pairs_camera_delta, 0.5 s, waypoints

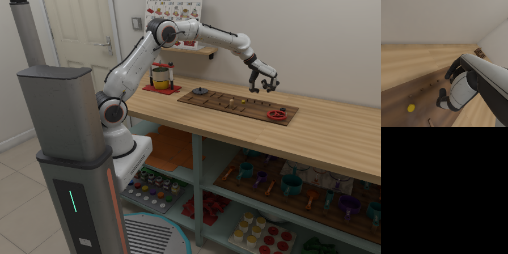R 374 -174 1458, 4 88 47, 100 -5 0, 20, tips 24 38 155, 24 96 156, 8 62 105, -14 57 94, -30 55 84. Base. Camera 1495, -3 -88 -48

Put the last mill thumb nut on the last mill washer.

position x=+94 y=+72 z=-42 rotation rx=+0.0 ry=+2.5 rz=+0.6 grip=-1 thumb thumb_x=+0 thumb_y=+0 thumb_z=+0 index index_x=+0 index_y=+0 index_z=+0 middle middle_x=+0 middle_y=+0 middle_z=+0 ring ring_x=+0 ring_y=+0 ring_z=+0 little little_x=+0 little_y=+1 little_z=-1 | base forward=+0 left=+0 turn_left=+0.0
